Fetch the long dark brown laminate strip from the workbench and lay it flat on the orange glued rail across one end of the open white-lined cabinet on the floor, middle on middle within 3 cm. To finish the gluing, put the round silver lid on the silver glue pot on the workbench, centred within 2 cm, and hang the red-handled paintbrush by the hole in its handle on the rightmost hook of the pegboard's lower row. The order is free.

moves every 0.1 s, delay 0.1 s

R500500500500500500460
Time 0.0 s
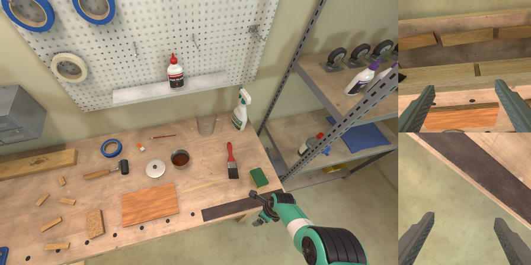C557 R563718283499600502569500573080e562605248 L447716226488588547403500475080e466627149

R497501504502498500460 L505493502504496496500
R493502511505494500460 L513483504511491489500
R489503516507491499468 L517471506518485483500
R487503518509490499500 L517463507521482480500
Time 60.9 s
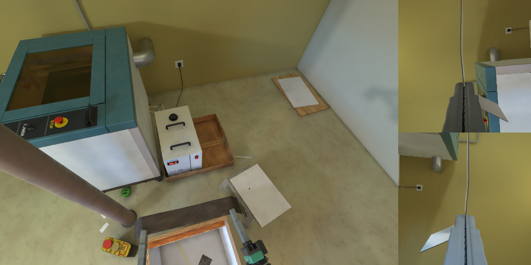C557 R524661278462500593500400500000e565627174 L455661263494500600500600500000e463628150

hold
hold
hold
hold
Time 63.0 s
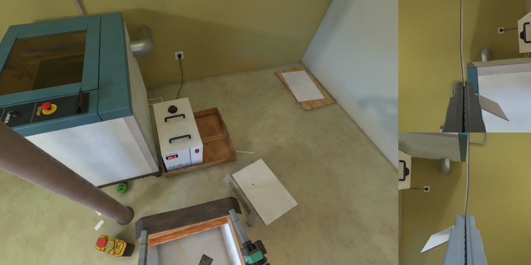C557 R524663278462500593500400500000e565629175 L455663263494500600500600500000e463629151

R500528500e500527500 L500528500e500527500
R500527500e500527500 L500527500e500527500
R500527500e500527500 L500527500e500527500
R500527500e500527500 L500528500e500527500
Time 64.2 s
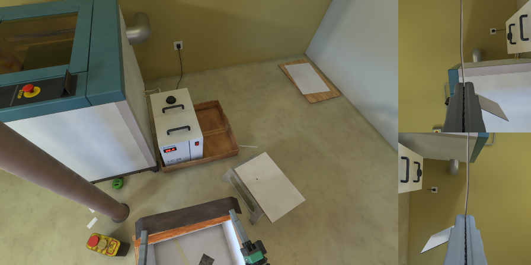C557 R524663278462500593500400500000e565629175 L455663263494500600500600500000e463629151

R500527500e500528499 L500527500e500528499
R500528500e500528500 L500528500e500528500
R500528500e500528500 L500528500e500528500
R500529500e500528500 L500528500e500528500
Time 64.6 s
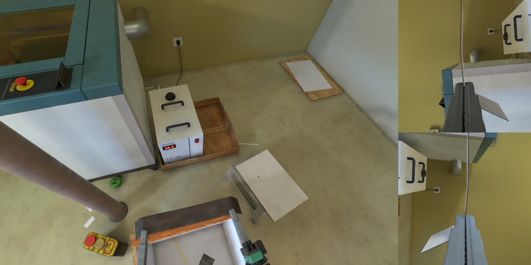C557 R524663278462500593500400500000e565629175 L455663263494500600500600500000e463629151

R500528500e500528500 L500528500e500528500
R500528500e500528500 L500528500e500528500
R500528500e500528500 L500528500e500528500
R500528500e500528500 L500528500e500528500
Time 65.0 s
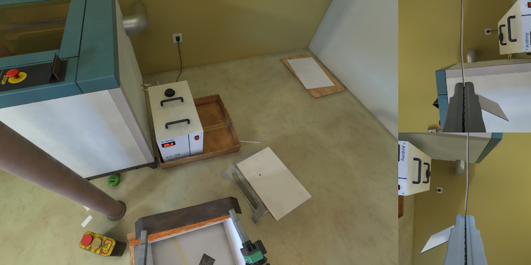C557 R524663278462500593500400500000e565629175 L455663263494500600500600500000e463629151

R500528500e500528500 L500528500e500528500
R500528500e500528500 L500528500e500528500
R500527500e500528500 L500528500e500528500
R500528500e500528500 L500528500e500528500
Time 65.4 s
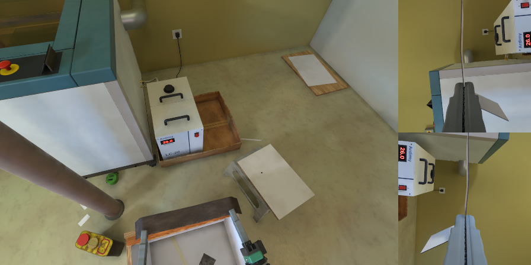C557 R524663278462500593500400500000e565629175 L455663263494500600500600500000e463629151

R500527500e500528499 L500527500e500528499
R500525500e500528498 L500525500e500528498
R500521500e501527496 L500522500e500527496
R500517500e501522497 L500517500e500522497
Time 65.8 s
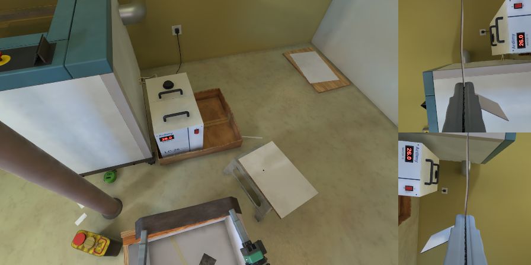C557 R524662278462500593500400500000e565628174 L455662263494500600500600500000e463629151

R500513500e500515498 L500512500e500515498
R500508500e500509500 L500508500e500508499
hold
hold
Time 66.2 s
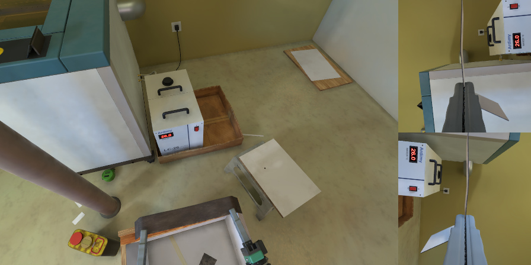C557 R524661278462500593500400500000e565627174 L455661263494500600500600500000e463628150

hold
hold
R495516496497499499500 L495515494497499499500
R489530492494498499500 L490529488494498499500
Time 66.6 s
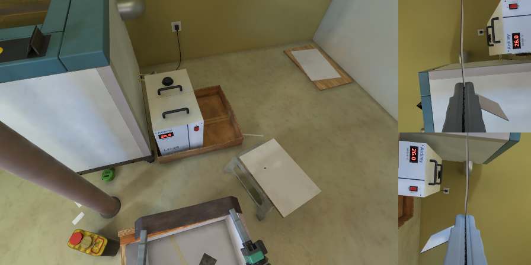C557 R523662278462500593499400500000e565627174 L455662263494500600500600500000e463628150

R484542489491497498500 L485541483492497498500
R482545488491497498500 L484544482491497498500
R484544489491498498500 L485543484491498498500
R487540491491498498500 L488539487491498498500
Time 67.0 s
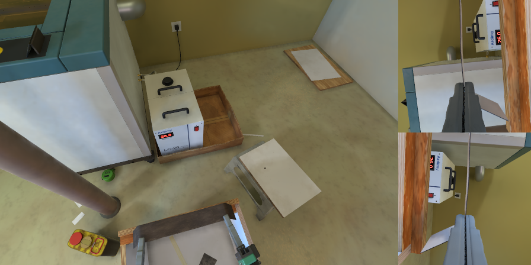C557 R518676274460510591498400509000e566628180 L451675257492510599502600491000e465628152

R492534495492498498500 L492533492492499498500
R495529498493499498500 L496529496493499498500
R498524499494499498500 L498525499494499498500
R499521500495500499500 L499522500495500499500
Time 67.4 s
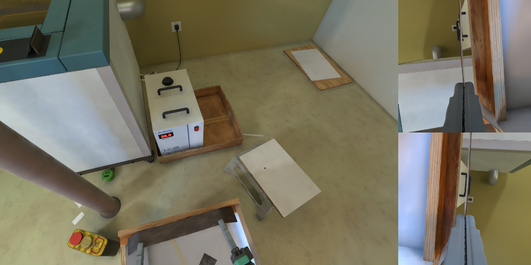C557 R516686273459518590495402517000e563629184 L449685255491518598505598483000e465629156

R500519500496500499500 L499519501496500499500
R500517500497500499500 L500517501
R499514502 L499514502498500499500
R499510503 L499510503
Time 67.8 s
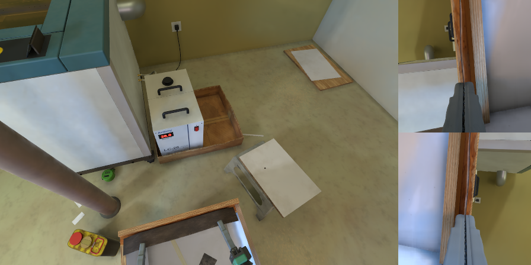C557 R516691273459521589494402521000e561630188 L449691255491521597506598479000e464629160

R499507505 L499507505
R499504505499500500500 L499504506499500500500
R499502504
hold
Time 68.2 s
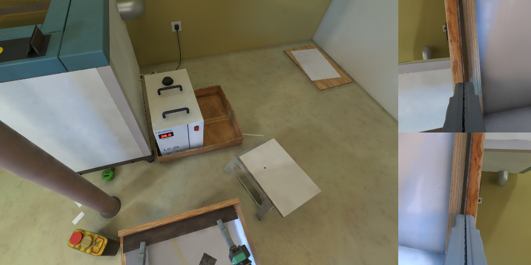C557 R516693275459521589494402521000e559630191 L448693256491522597506598479000e463629163

hold
R500499503500500500500
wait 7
R500499503500500500514 L499500504500500500514
hold
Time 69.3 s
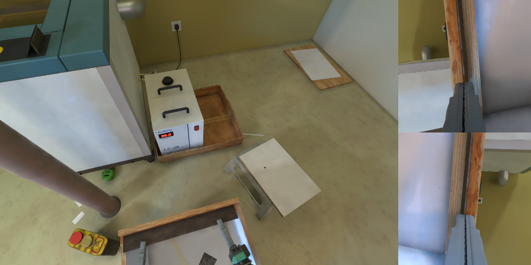C557 R516693275459522589494402521000e559630190 L448693256491522597506597479000e463629163

hold
hold
hold
R500503498 L500502499
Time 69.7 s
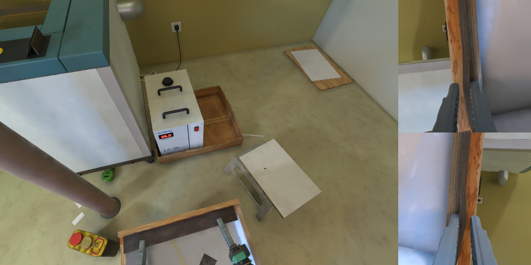C557 R516693275459522589494402521014e559630190 L448693257491522597506598479015e463630163

R499505500 L500504499
R499507500 L500504500
R499506499 L500505499
R501505494 L502504494
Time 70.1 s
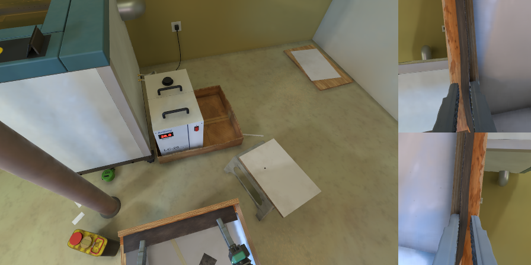C557 R516694275459522589494402521014e558630192 L448694257491522597506598479015e462630165

R503503489 L504503488
R505502484 L505501484
R506500481 L505500481
R504500484 L504500484
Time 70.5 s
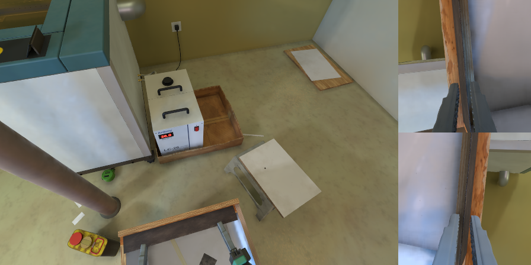C557 R517695271459522589494402521014e560630190 L449695253491522597506597478015e463630162

hold
hold
hold
hold
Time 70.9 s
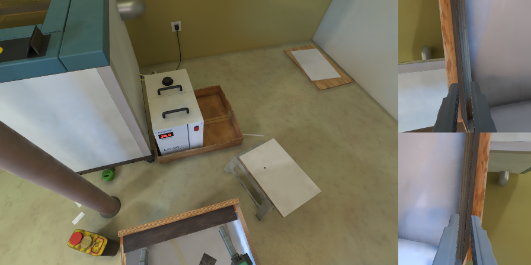C557 R517695268459522589494402521014e561630188 L450695250491522597506597479015e464629160

hold
hold
R501499500499500500540 L500499499500500500540
R501492498500500500540 L501492498500500500540
